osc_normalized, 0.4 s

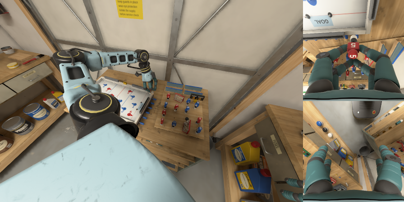R 358 -201 290, 0 0 -100, 0 100 0, 112, tips 19 -66 131, 19 66 131, -19 66 131, -19 -66 131. L 401 460 133, 15 -28 -95, 89 45 0, 19, tips 19 17 130, 19 -18 131, -19 -4 127, -19 5 127. Base. Head 53 50. Camera 98 63 602, 38 52 -77, 80 -60 0

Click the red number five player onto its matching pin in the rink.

[0.000, 0.000, 0.000, 0.000, 0.000, 0.000, -1.00, 0.000, 0.000, 0.000, 0.000, 0.000, 0.000, 0.000, 0.000, 0.000, 0.000, 0.000, 0.000, -0.327, 0.577, -0.076, 0.001, 0.000, 0.073, 0.93, 0.000, 0.000, 0.000, 0.000, 0.000, 0.000, 0.000, 0.000, 0.000, 0.000, 0.000, 0.000, 0.000, 0.000, 0.000, 0.000, 0.000]
